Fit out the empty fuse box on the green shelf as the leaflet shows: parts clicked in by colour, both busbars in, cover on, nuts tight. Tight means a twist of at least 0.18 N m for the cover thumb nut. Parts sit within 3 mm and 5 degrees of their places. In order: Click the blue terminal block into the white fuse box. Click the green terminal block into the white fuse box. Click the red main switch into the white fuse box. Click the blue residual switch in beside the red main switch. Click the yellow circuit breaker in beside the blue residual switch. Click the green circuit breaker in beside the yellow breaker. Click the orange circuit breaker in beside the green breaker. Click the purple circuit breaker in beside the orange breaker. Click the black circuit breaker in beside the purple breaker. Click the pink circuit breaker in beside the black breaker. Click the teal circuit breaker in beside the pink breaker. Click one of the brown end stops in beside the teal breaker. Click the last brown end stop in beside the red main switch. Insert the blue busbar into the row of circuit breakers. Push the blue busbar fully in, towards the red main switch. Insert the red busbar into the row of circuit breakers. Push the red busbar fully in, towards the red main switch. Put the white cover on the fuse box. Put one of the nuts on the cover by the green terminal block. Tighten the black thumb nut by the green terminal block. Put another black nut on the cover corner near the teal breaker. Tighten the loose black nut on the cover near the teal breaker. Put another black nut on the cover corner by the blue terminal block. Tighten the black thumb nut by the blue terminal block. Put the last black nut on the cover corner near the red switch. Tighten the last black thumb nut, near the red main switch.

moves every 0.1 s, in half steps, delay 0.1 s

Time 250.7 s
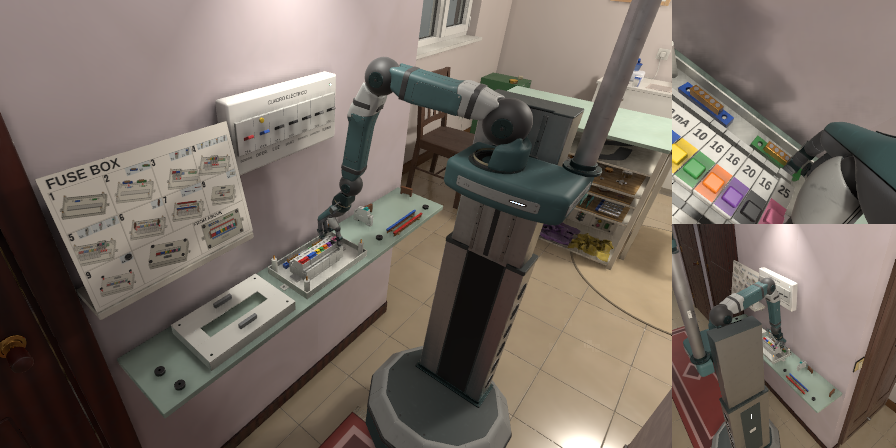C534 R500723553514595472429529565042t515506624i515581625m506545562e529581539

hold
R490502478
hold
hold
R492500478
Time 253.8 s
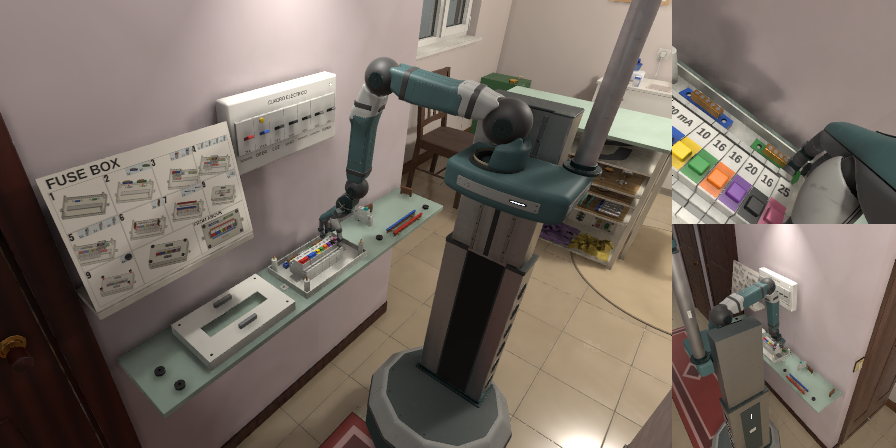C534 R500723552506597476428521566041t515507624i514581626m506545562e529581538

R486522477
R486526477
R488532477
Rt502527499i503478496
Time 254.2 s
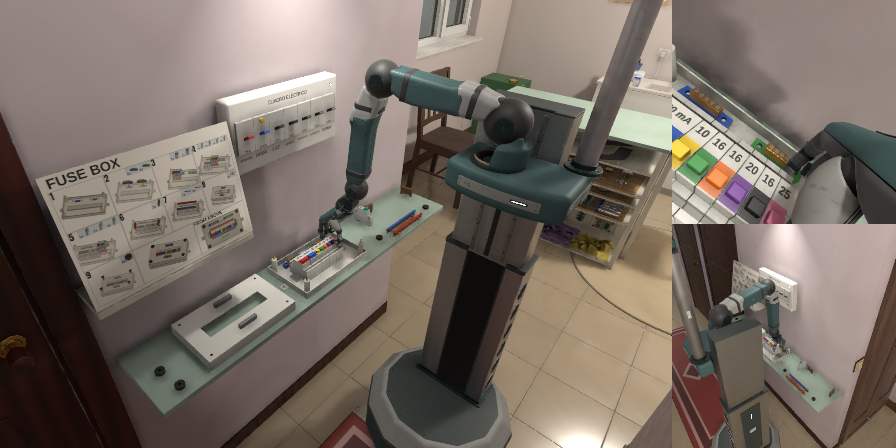C534 R500725552506597476428521566043t514504624i514578625m506545562e529582539

hold
hold
R491520474
R491512474
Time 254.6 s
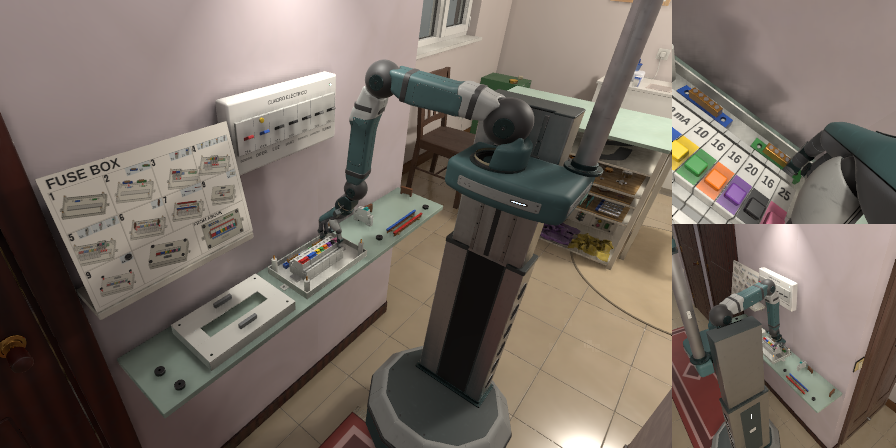C534 R500725553507597476428521566043t514503624i514578625m506545562e529583539

R491506474
R488502475
R488502475
R487500475i503476495
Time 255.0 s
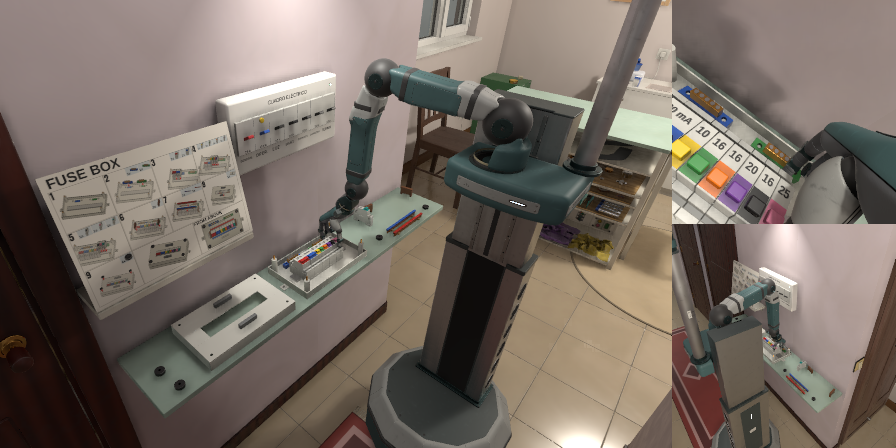C534 R500724552506597476428521566042t514505624i514580625m506545562e529582539

hold
R486500477
hold
R484500477
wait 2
R484498477
hold
R484496477
hold
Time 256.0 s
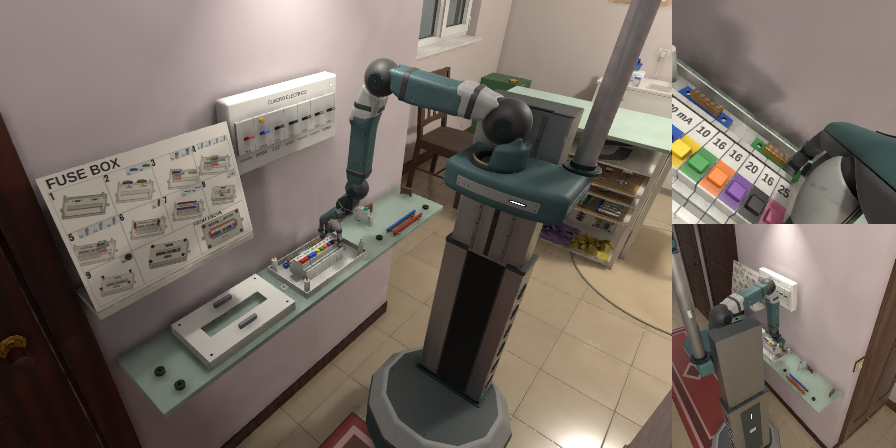C534 R500724552506597476428521566042t515506625i515580625m506545562e529581539

hold
R484500477t501518499i502481497
R484502477t500506500i500493500
Rt500499500i500501500
R486498477t500497500i500503500
R493476482505500497500t500495500i500505500
R498456487t501493500i501512500m500499505
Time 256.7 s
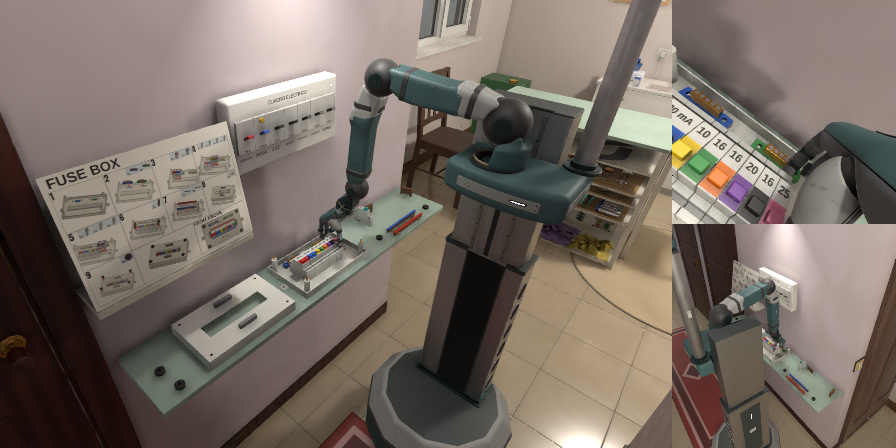C534 R500724552506597476427521566045t514504624i514583625m506545562e529581538

R497466485t501495500i501509500m500499506
Rt501501500m500500506
Rm500500506
Rm500500505
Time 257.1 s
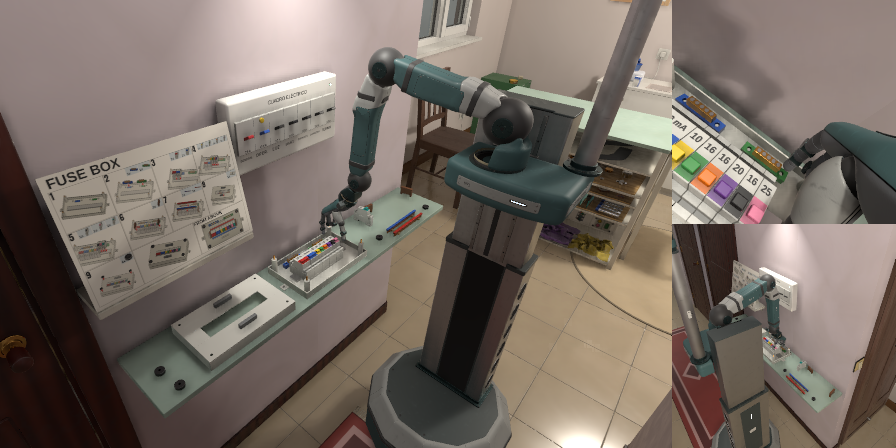C534 R502717553507597477427520566055t515498624i515593626m506544568e531575539

R492498480504500499500t500505500i500495500m500499504
R516484501508500500500t500502500i500498500
R540472524515498499500t500510500i500490500m500500499
R549472544519498498500t500505500i500496500m500500501
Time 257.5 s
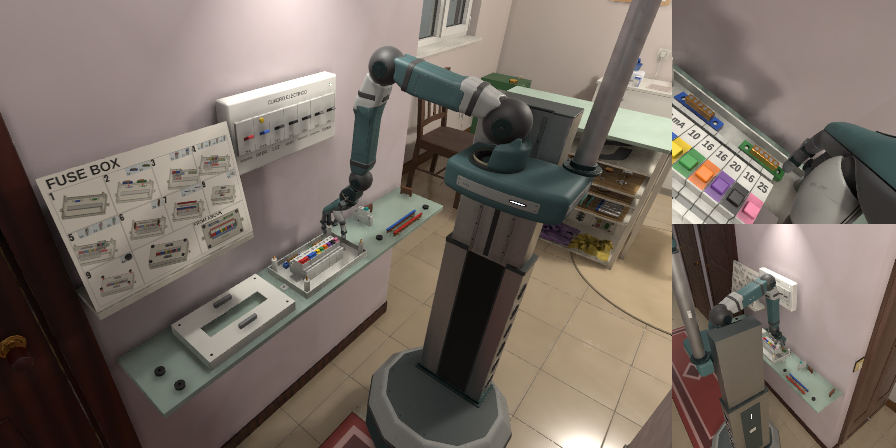C534 R504716555507598479427519565048t515503624i515590626m506543574e532573540

R544478555519498498500t500504500i500496500
R535486562519500496500t500502500i500497500m500500501
R528490568518498493500t501512499i501487499m500500498
R522492574518498491500t500504500i500496500m500501500
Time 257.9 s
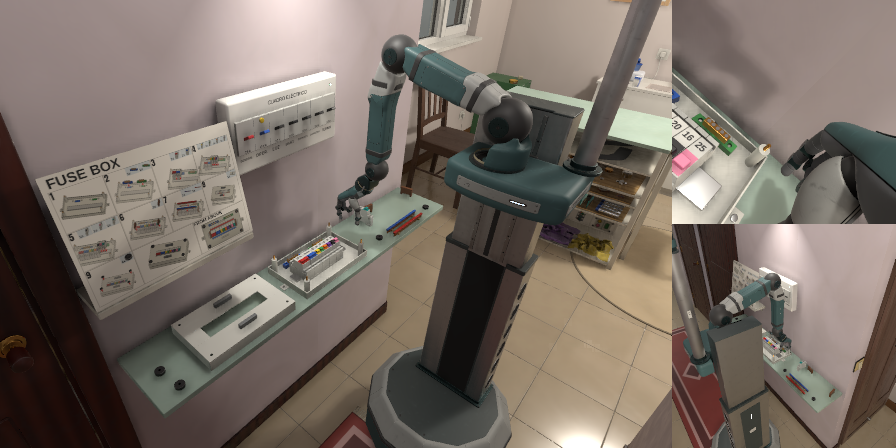C534 R517710571507599491425511566040t515509624i515584626m506543574e541568550

R522494576520498492500t500499500i500503500m500500501
R520494575520496492500
R517496572518496491500
R513496562516498491500
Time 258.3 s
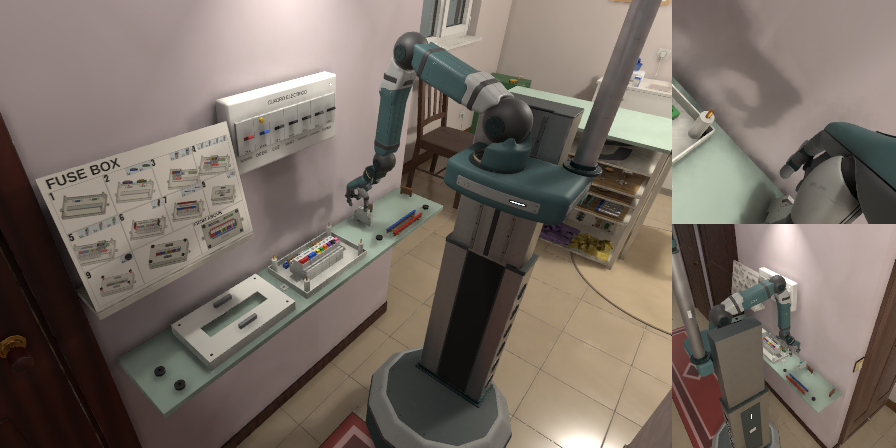C534 R526708590512599504424507564035t515512624i515582625m506543574e550568559

R507496546512498492500
R494498521509498494500
R484502497
R480502486
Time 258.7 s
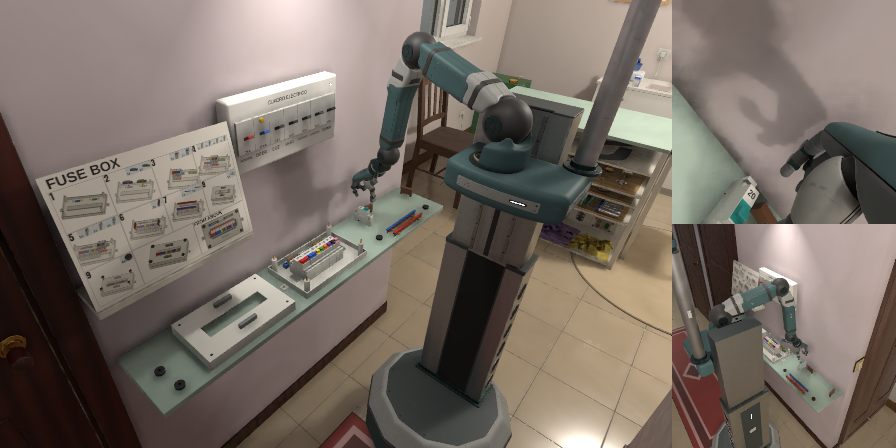C534 R531707604516598512422505563037t515511624i515583625m506543575e556568563

hold
R479506484
R481524482500502498500
R481544482
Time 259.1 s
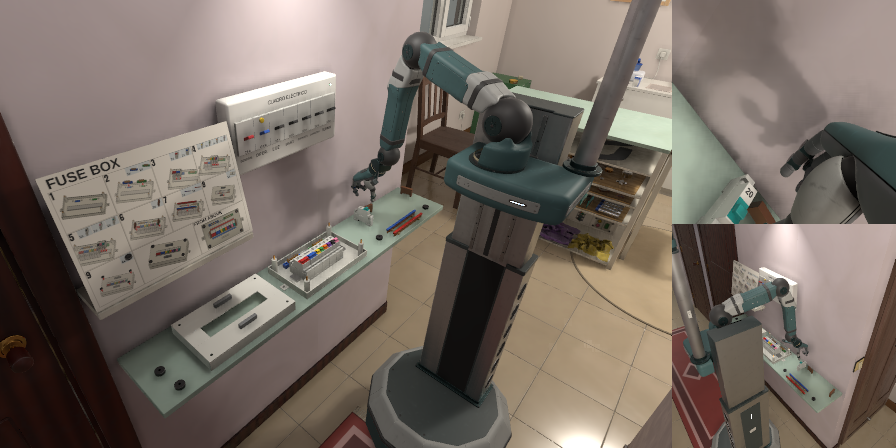C534 R532708604516598512422505562037t515511624i515583625m506543575e556569563

R481552484
R479548484
R479538482
R479530482
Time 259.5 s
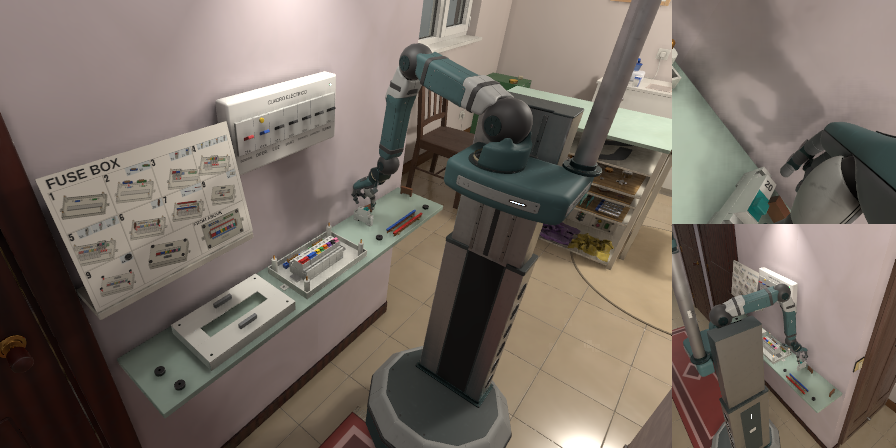C534 R532717604516598512422505563037t515511624i515583625m506543575e555577566

R479518484
hold
hold
hold
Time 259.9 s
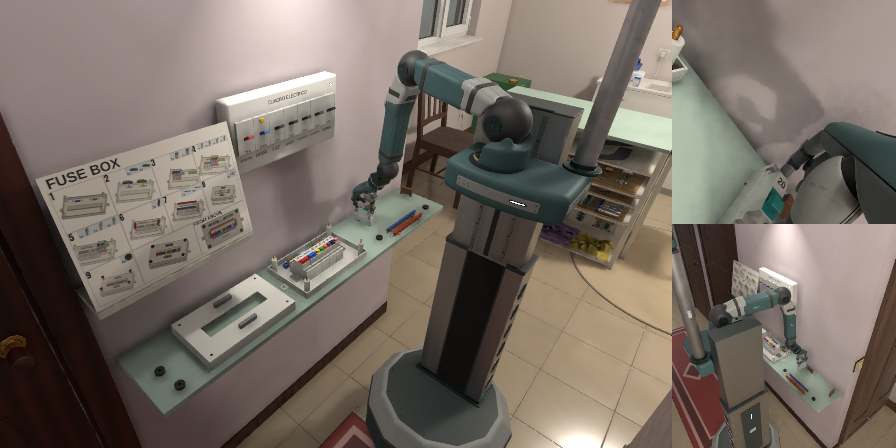C534 R532721604516598512422505563037t515511624i515583625m506543575e554581566

R477502483t500505500i500495500
R475504483
Rt500505500i500495500
Rt500504500i500495500
Rt500504500i500495500
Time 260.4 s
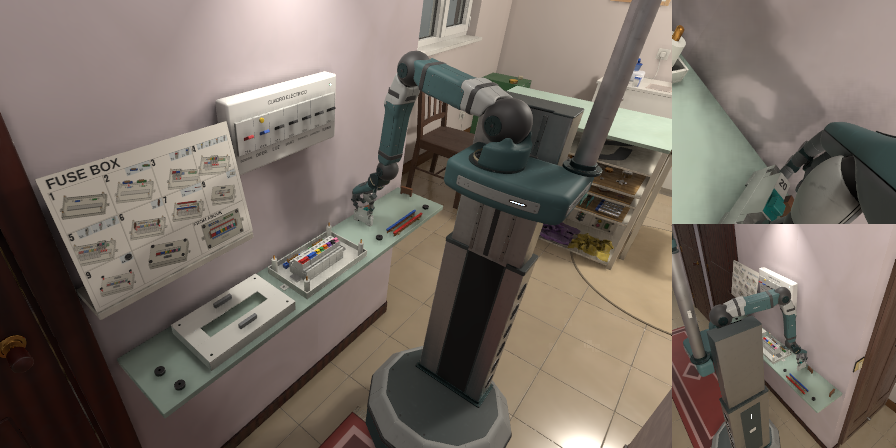C534 R532721604516598512422505563030t515516624i515578625m506543575e554581566

Ri500495500
Rt499500500i500499500
R479498484t500509499i500491499m500500498
R479486484t501518496i502483496m500500497
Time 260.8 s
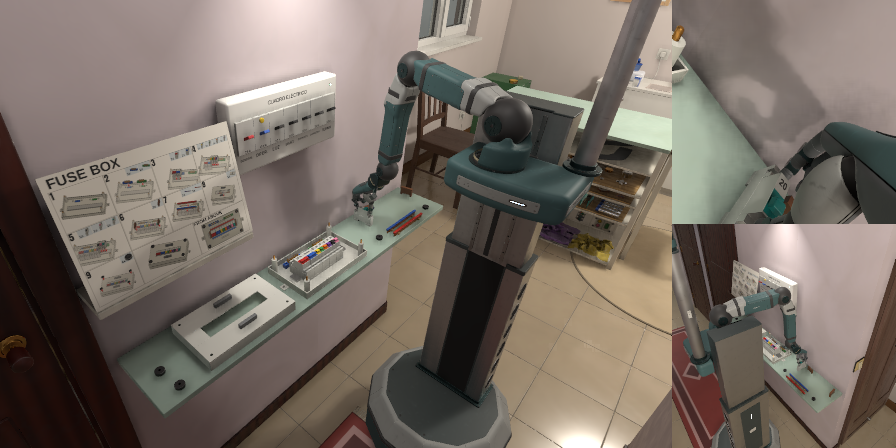C534 R532721604516598512422505563027t515517625i515575626m506543574e554581566

R479472484t502523495i503477494m500500497
R483454480502504498500m500500497
R490442478t502524494i503476493m500500497
R496430477500504498500m500500497
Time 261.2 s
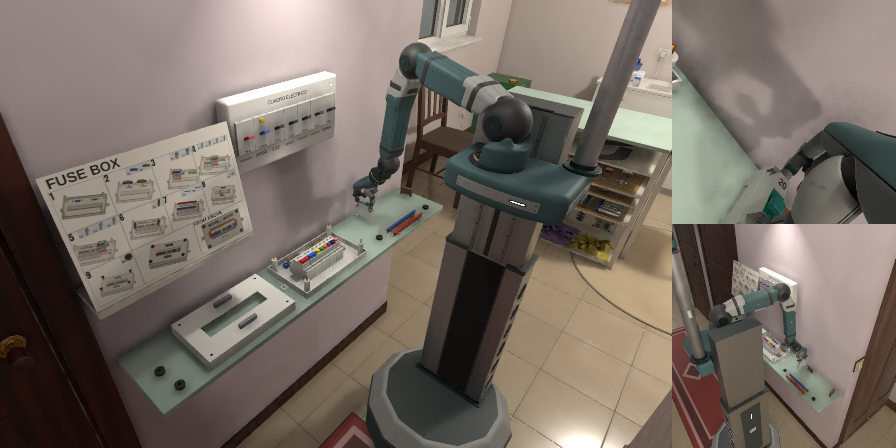C534 R532714603516598512423505563024t515519624i516573625m506543570e555576565

R501426476500504498500m500500497
R501428474500504498500
R499438475500504498500i501476493m500500497
R490462478
